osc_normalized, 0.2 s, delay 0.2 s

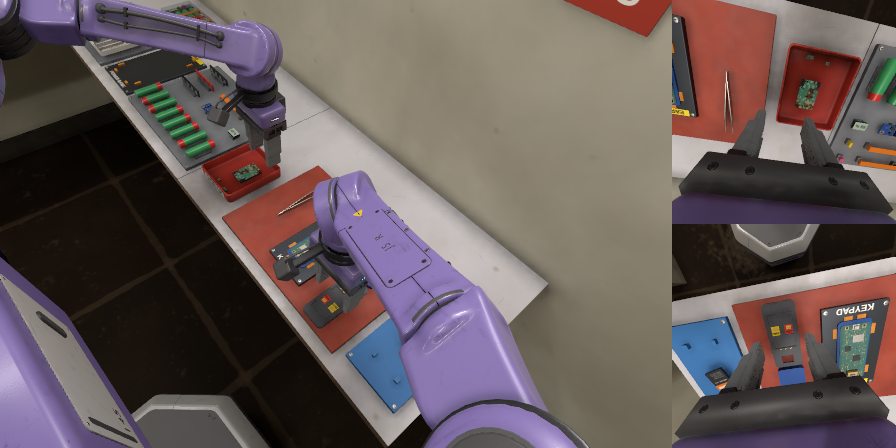R 453 -78 832, 0 0 -100, 8 100 0, 58. L 548 224 864, 0 0 -100, 9 100 0, 50. Base. Camera 215 -264 1406, 46 39 -80, 71 -70 6

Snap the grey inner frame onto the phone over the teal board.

[0.001, 0.000, -0.036, 0.000, 0.000, 0.000, -0.23, 0.000, 0.000, 0.000, 0.000, 0.000, 0.000, -0.07, 0.000, 0.000, 0.000]
